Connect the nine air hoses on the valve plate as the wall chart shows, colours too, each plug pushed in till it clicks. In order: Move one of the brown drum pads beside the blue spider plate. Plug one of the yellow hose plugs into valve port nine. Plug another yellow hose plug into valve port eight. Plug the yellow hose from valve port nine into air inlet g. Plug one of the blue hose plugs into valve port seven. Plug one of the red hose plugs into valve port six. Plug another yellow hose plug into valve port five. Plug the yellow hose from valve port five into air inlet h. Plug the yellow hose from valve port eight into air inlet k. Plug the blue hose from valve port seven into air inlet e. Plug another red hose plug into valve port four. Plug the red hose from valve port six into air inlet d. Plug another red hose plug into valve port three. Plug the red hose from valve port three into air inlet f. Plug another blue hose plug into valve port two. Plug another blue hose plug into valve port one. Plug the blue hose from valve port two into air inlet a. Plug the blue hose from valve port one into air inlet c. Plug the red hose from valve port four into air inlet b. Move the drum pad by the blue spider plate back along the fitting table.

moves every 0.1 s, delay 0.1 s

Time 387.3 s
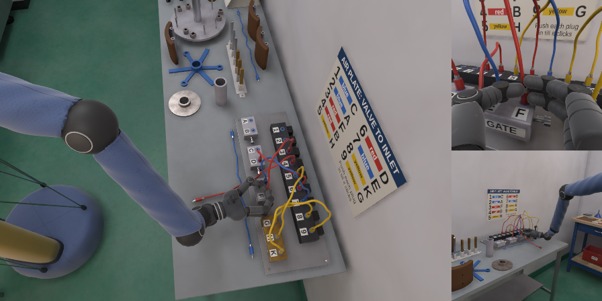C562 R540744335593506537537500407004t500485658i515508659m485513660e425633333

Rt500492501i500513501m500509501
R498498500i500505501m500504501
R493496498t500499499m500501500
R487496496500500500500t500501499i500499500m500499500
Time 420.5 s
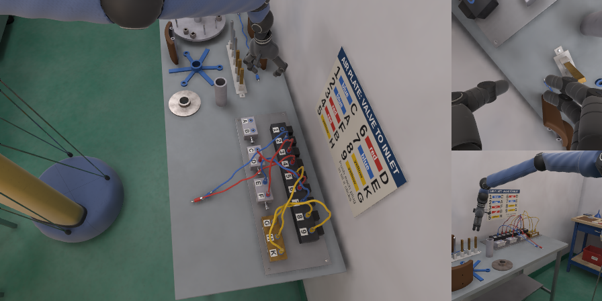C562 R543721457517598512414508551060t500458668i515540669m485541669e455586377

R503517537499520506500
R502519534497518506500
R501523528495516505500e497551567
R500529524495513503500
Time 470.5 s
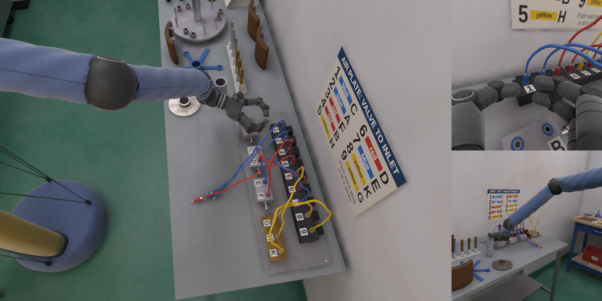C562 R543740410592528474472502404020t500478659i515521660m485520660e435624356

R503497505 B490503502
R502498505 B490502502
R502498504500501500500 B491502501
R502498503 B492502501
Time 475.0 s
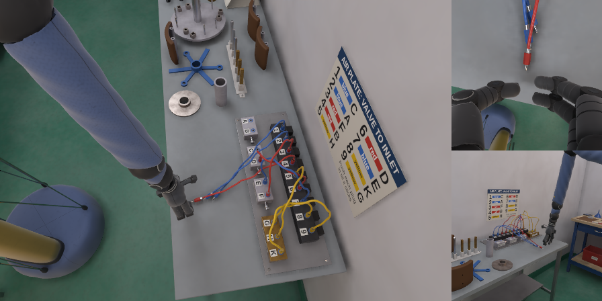C562 R464750330512599504533500406020t500478659i515521660m485520660e428556335

R508505503500501498500
R518513507501503497500
R521516509501503497500
R519515509501503497500
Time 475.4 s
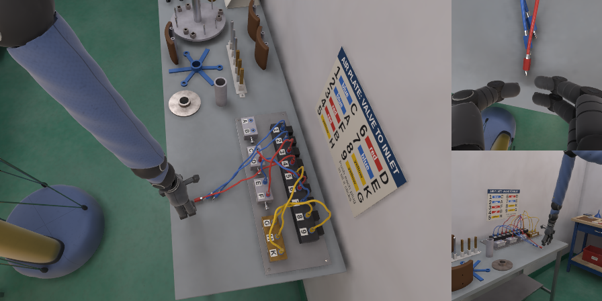C562 R468753331514599505531500405020t500478659i515521660m485520660e429560335

R512514506
R504512502
R501508500
R500505499
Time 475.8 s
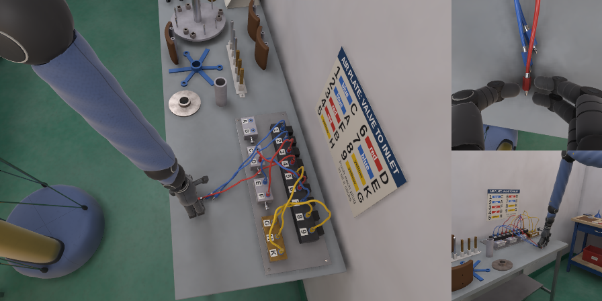C562 R474760334516599505529500404020t500478659i515521660m485520660e431568335

R501501496500499499500
R503499491500497500500
R505499486500495500500
R506498482500494500500
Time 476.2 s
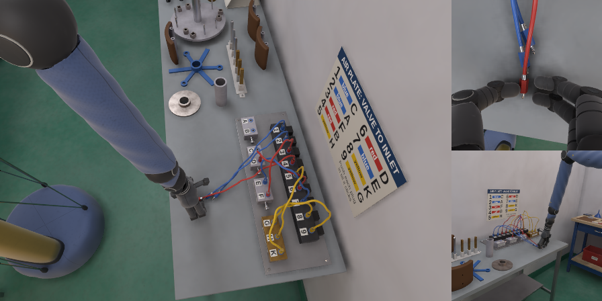C562 R475762332516598505531500405020t500478659i515521660m485520660e431569335

R508498478500494500500
R509498478500493500500
R510499479500493499500
R509499480500494499500
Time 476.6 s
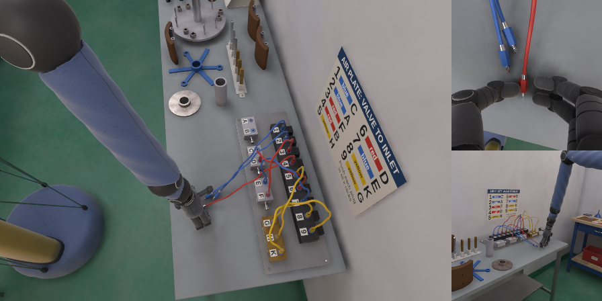C562 R479762323516599507540500408020t500478659i515521660m485520660e432572336

R508498484500495500500
R505497489500496500500
R502493496
R498487501
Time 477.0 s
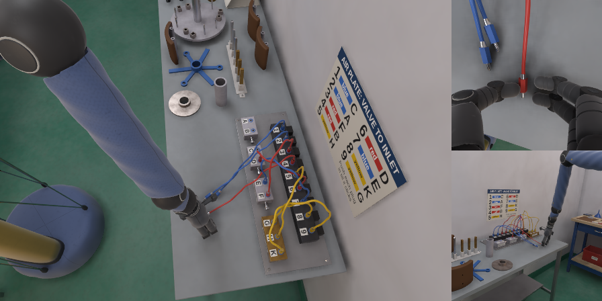C562 R482761316515599508548500412020t500478659i515521660m485520660e432574336

R496479505
R495475509500499500500e497484497
R494477518499496502500
R493481528498493504500
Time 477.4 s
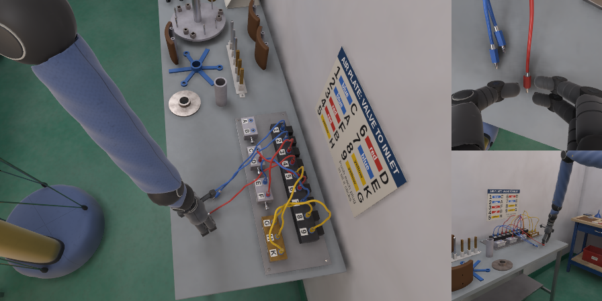C562 R481754318516598508548500412020t500478659i515521660m485520660e431566336

R492491533498492504500
R490500533498493504500
R493501521
R498499507
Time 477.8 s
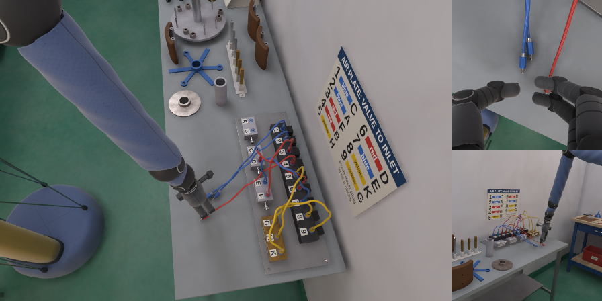C562 R478750332510599507557500418020t500478659i515521660m485520660e430560337

hold
hold
R503510500502502497500
R507522502504503494500
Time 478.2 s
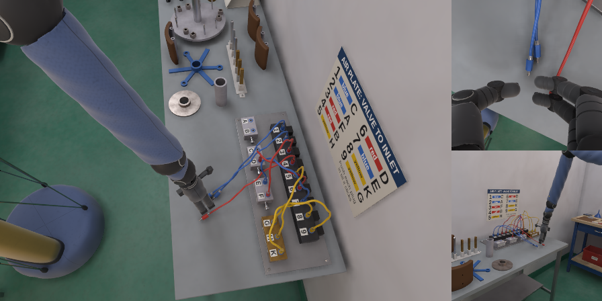C562 R478750334509599506558500418020t500478659i515521660m485520660e430560337

R505523502
R502516501
R501509501
R499504501
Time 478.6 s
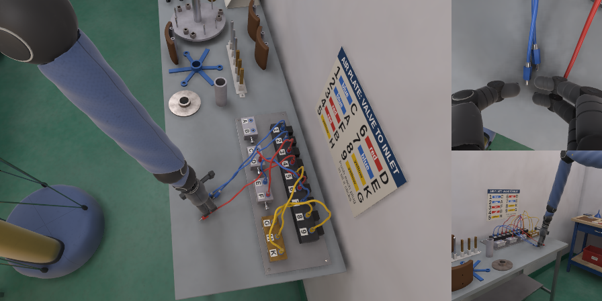C562 R480759334514599509556500417020t500478659i515521660m485520660e431569337

R496501504500502499500
R493499508500503499500
R490499512500504500500
R488499515500506500500
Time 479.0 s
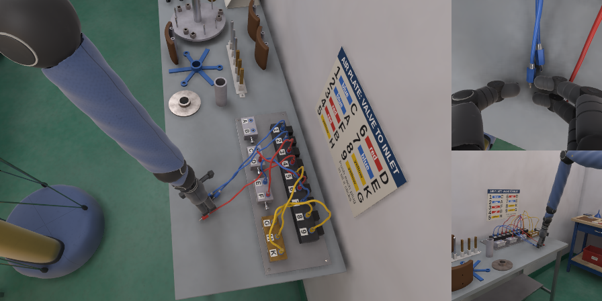C562 R479761337515598509554500416020t500478659i515521660m485520660e431570337

R487499519500507500500
R487498521500507500500
R488498520500506500500
R490497517500505500500
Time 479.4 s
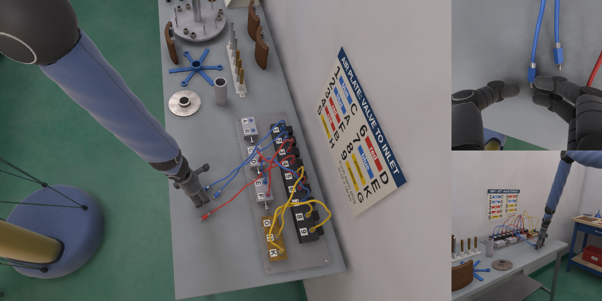C562 R474761344515599508545500411020t500478659i515521660m485520660e431568337

R494493507500503500500
R498487499
R497480495e497489496
R493477495500500501500
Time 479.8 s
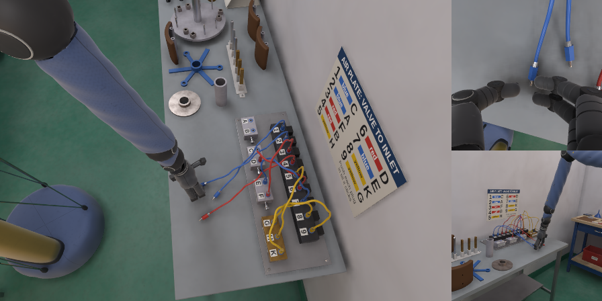C562 R472758348516598507540500409020t500478659i515521660m485520660e431565337

R492480497500499502500
R494486498
R496493499
hold
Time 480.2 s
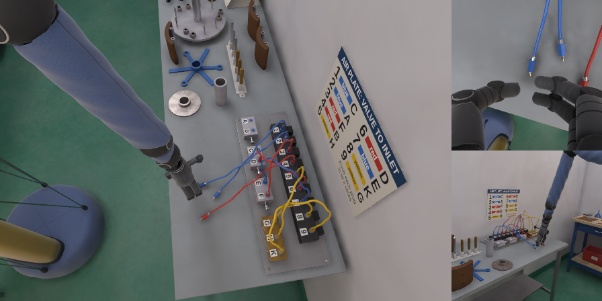C562 R469751347515599507541500409020t500478659i515521660m485520660e429558336

hold
hold
hold
R510503502500504499500
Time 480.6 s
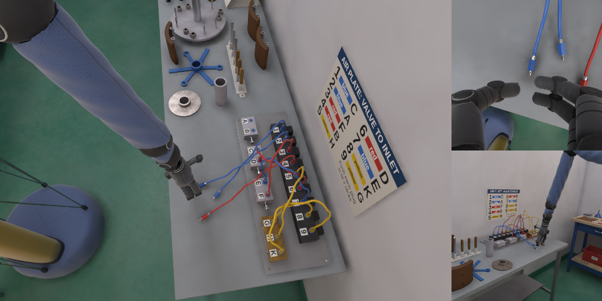C562 R469750347514599507541500409020t500478659i515521660m485520660e429557336

R521509504500508497500
R524512506501509497500
R523512506501508497500
R517510504500505498500
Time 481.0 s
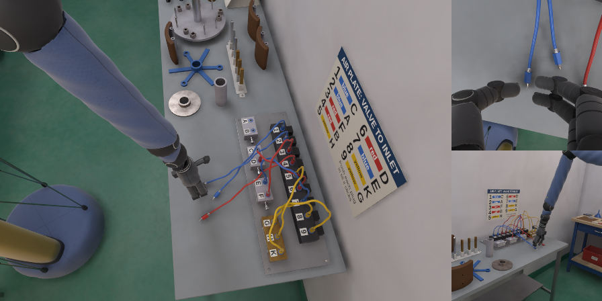C562 R477754349517598506533500405020t500478659i515521660m485520660e430563336

R508509501
R503508500500500499500
R501508500
R500507499
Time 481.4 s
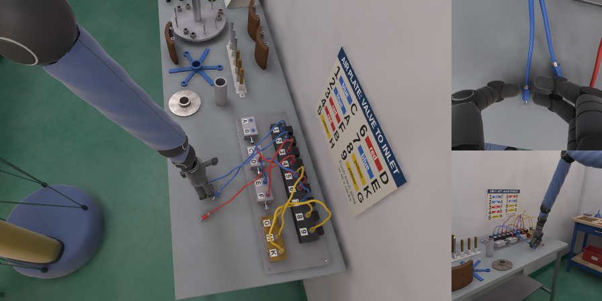C562 R482759350519598505528500404020t500478659i515521660m485520660e431569336

R500505499
R499502500
R499500500
hold
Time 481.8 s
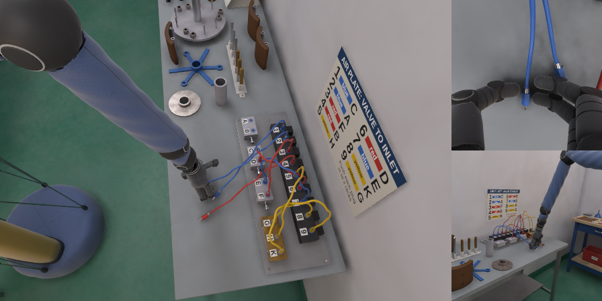C562 R483762350519598505529500404020t500478659i515521660m485520660e432571336

hold
R499497499t500504500i500496500m500496500
Rt500505500i500495500m500495500
Ri500495500m500495500
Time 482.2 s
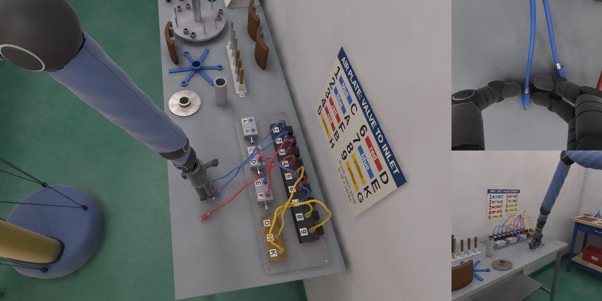C562 R483762350519598505529500404017t500480659i515519660m485519660e432571336

Rt500504500i500495500m500495500
Rt500503500i500495500m500499500
Rt500498500i500495500
Ri500495499
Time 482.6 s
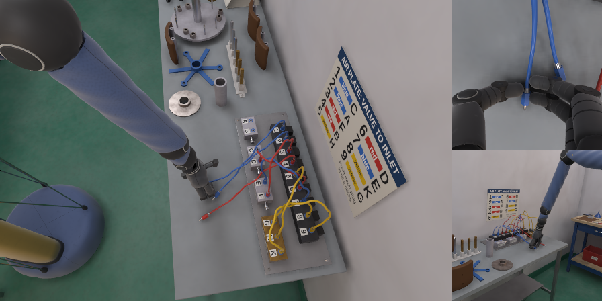C562 R483762350519598505529500404009t500484659i515513660m485516661e432571336

Ri500494499m500500499
Ri500495500
Ri500495500
Ri500495500
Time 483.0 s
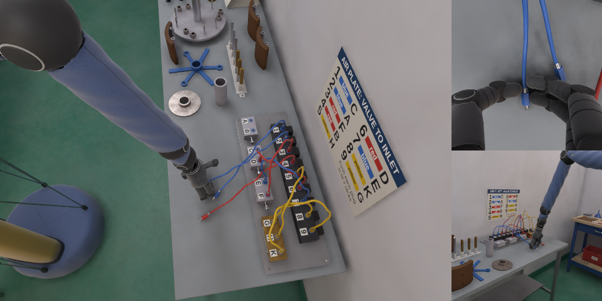C562 R483762350519598505529500404008t500481659i515507660m485516660e432571336

Rt500503499i500499499m500499500
R499495499t500506498i500498498m500497499
R499492499i500498498m500496499
R499488500t500505498
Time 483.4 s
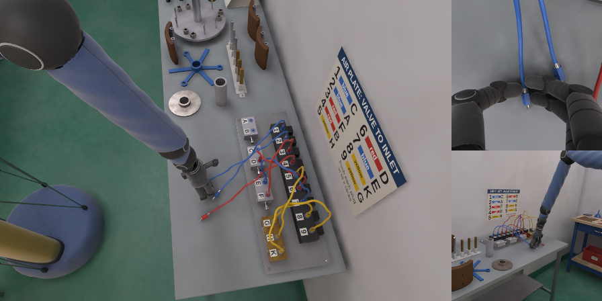C562 R483761350519598505528500404006t500482659i515506660m485516660e431571336

R499485500t500505498
R499482499i500497498m500495498
R499481499i500496498
R499487500t500505497
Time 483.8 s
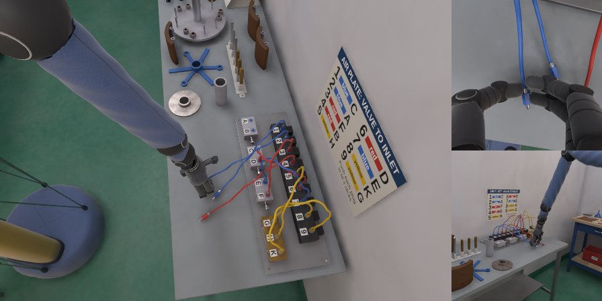C562 R483755350519598505528500404005t500483659i515506660m485515660e430565336

hold
R499499500t500506497
Rm500495498
Ri500495498
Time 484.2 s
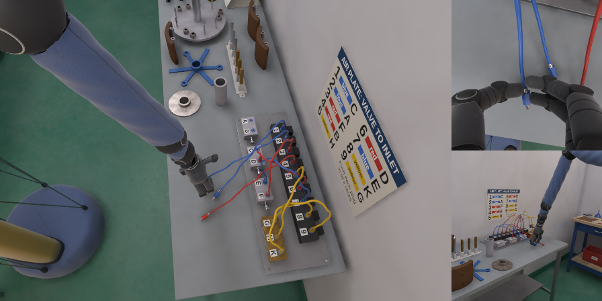C562 R483753350519598505529500404005t500483659i515506660m485515660e430563336

hold
R498490500501500497500t500506497m500494497
R499475501503501493500t500507497
R500463504506501490500i500495497e493476492
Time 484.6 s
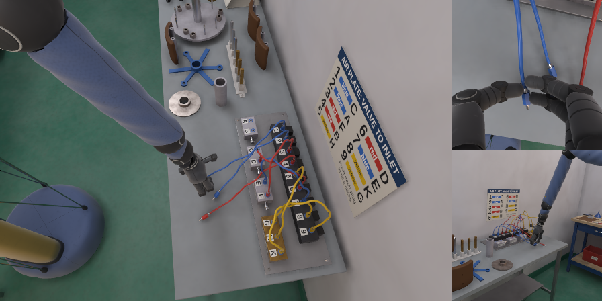C562 R483750350522597506528500404004t500484659i515506660m485515660e430561336

R501459506507501488500m500493497e492476491
R503462511508501486500t500508496i500494497e493481492
R506468518509500484500t500509495i500493496m500492496
R509475525510500483500t500510495i500492496m500491496
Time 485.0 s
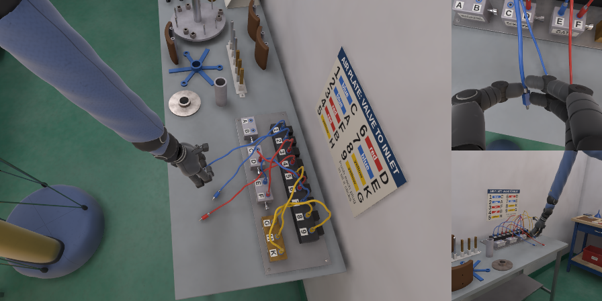C562 R485733355541590516527504404004t500484659i515506660m485515660e425548332

R511482529511500482500
R512486533511499482500
R512489536511500482500
R514492538510502481500
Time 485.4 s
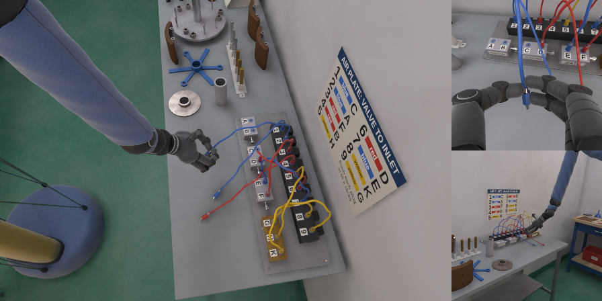C562 R492725370564571529530512405003t500484659i515505660m485515660e426551330

R515495542508504480500
R516497545505507480500
R516500547503510482500
R517504547502512483500
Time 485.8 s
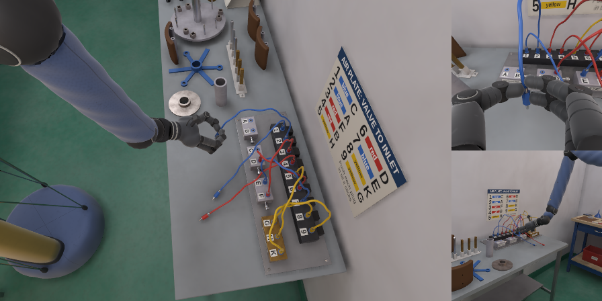C562 R499723387582551528525512404003t500484659i515505660m485515660e429563331

R517506546500513484500
R517509545499513484500
R519511543500512483500
R519515533500509484500
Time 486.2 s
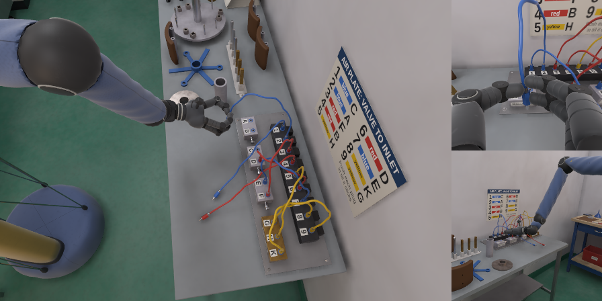C562 R508725406595530511509508401003t500484659i515505660m485515660e433587337

R516516518500503487500
R513515508501499489500e497552524
R513513505502498489500
R519513508502497490500
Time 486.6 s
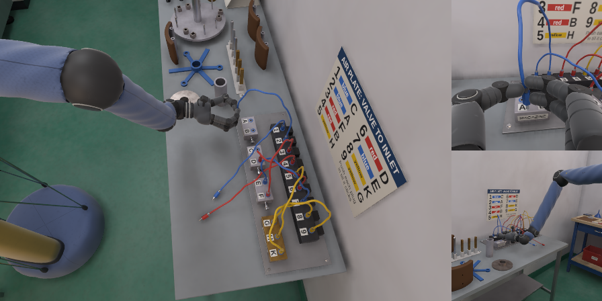C562 R516733413599512507506508400003t500484659i515505660m485515660e433614348

R522513509501497493500
R522509505500499496500
R518506503
R510501500
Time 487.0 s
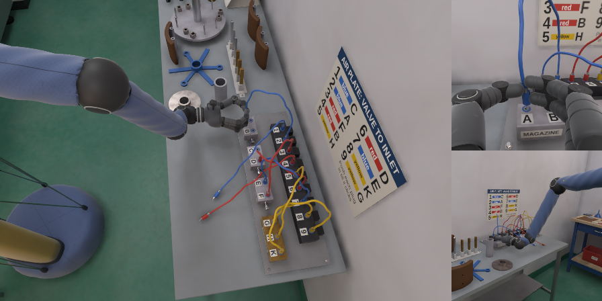C562 R525737416599505509508508401003t500484659i515505660m485515660e431623353

hold
R498498500500499500500
hold
hold
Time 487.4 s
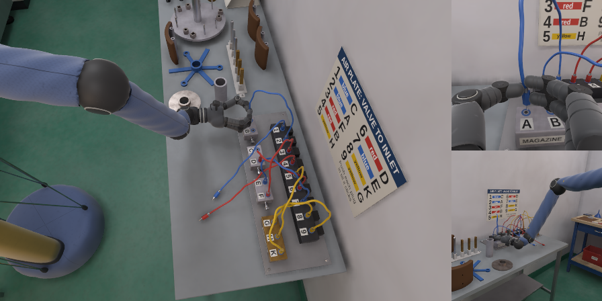C562 R527737416599505509509508401003t500484659i515505660m485515660e431624353

R499501500
R499503501
R499503501
R500502501
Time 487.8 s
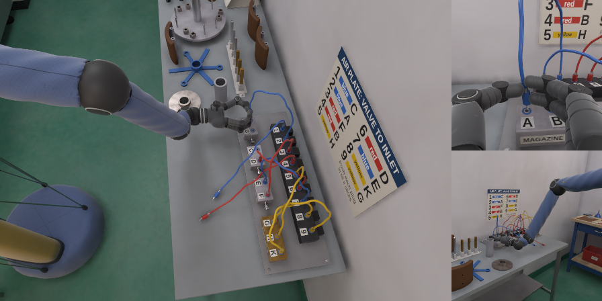C562 R527739416599505510509508401003t500484659i515505660m485515660e431625354

R501501500
R500501500
R500500500
R500500500
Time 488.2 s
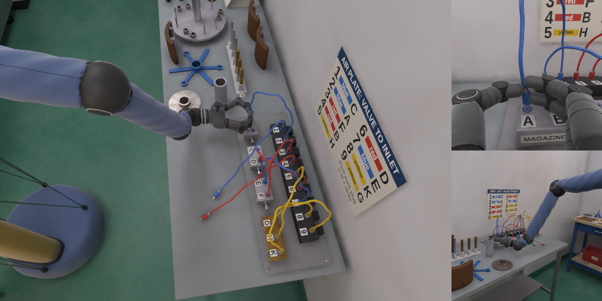C562 R528741417599505510509508401003t500484659i515505660m485515660e431627355

R499500499
hold
R499499499
R499500499
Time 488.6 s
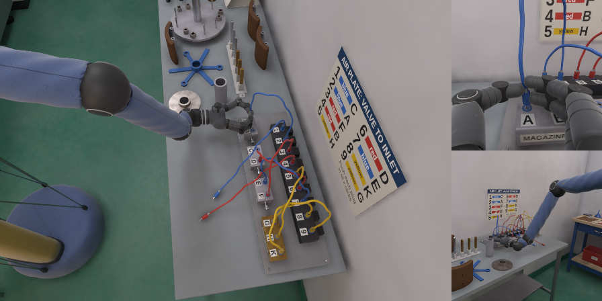C562 R528742416599505509509508401003t500484659i515505660m485515660e430628355

R498500499
R498500499
Ri500492496
hold
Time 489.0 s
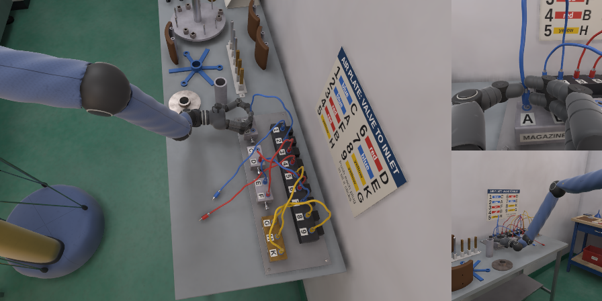C562 R528742416599505509509508401003t500484659i515505660m485514660e430628355

hold
R498501499t500515491i500489493m500488493
R498503499t500518488i500486491m500484491
R497506499499500501500t500519488i500486491
R496508499499500502500i500486491
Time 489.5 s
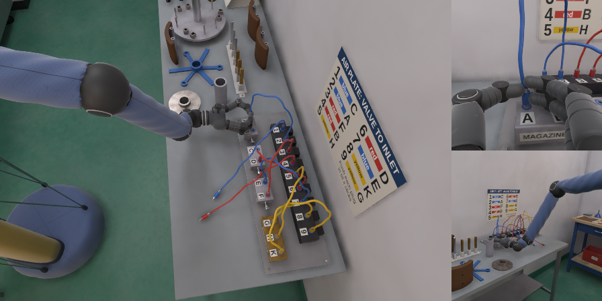C562 R528743416599505509509508401001t500485658i515504659m485514660e430629355

R496508499499500502500
R496510499499500502500
hold
R496509499498499501500
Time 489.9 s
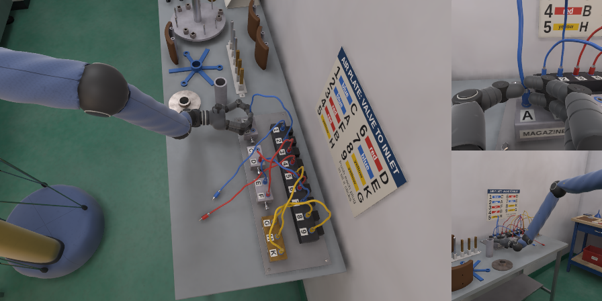C562 R528744416599507509508508401001t500485658i515504659m485514660e430629355

hold
hold
R497503499500500498500
R498498499501500496500
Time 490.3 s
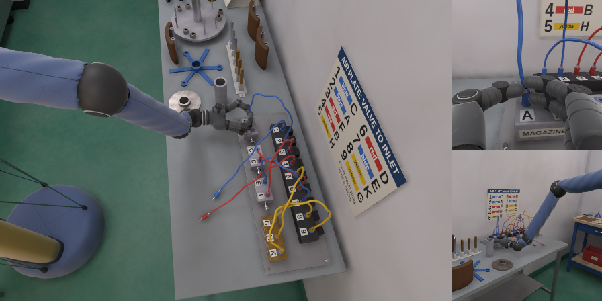C562 R528744416599508509508507401001t500485658i515504659m485514660e430629354

R498497500
hold
hold
R498499499
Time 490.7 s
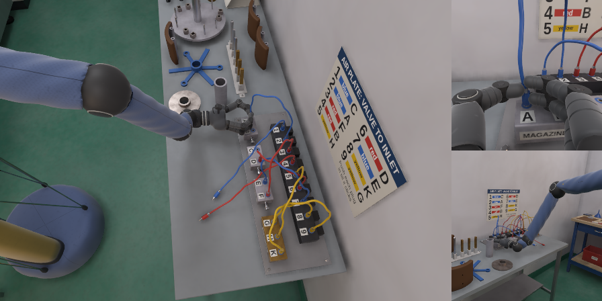C562 R529744416599505509508508401001t500485658i515504659m485513660e430630355

R499500499t500512492i500493495m500490494
Rt500501498i500506499m500499498
Rt500494501i500515501m500506500
Rt500492501i500516500m500507500
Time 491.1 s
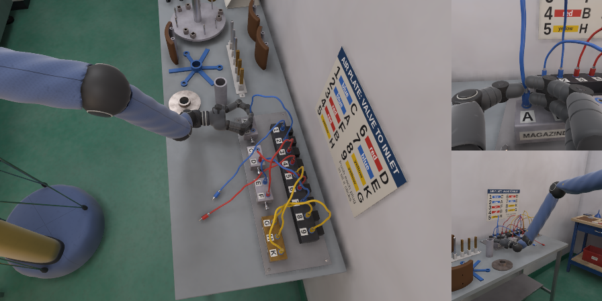C562 R529744416599505509508508401007t500483658i515510659m485515660e430630356

R497500499t500493501i500513500m500507500
R493498498t500497500i500505500m500504500
R486496498m500501500
R477493497500500502500m500499500
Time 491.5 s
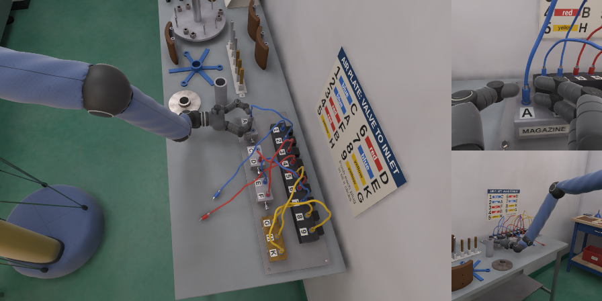C562 R526744416599505509508508401022t500477659i515522660m485522660e430630356

R470491497499500506500
R465486496499500510500t500501500i500499500
R464483495499500513500
R477487497499499509500
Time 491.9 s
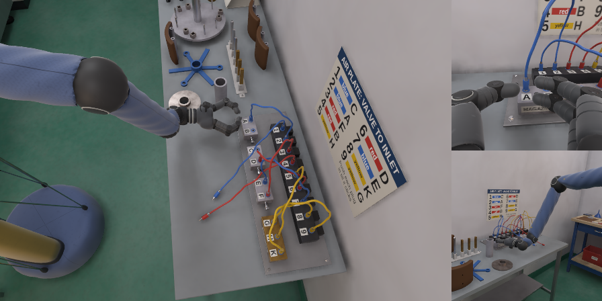C562 R514741415598516509507508401021t500478659i515521660m485521660e432620351

R491493499
R498499501
hold
hold
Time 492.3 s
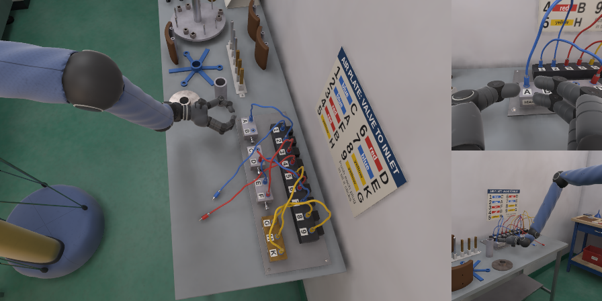C562 R510739415597522509508507401020t500478659i515520660m485521660e433612347

hold
R498496498
R498497497
R498498498
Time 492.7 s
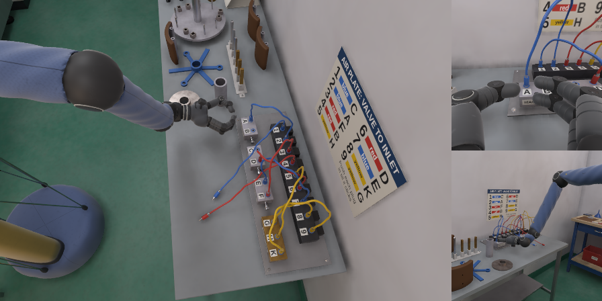C562 R510739414597522509508507401020t500478659i515520660m485521660e433611346

hold
hold
hold
R511502501499500495500
R523507502497500490500
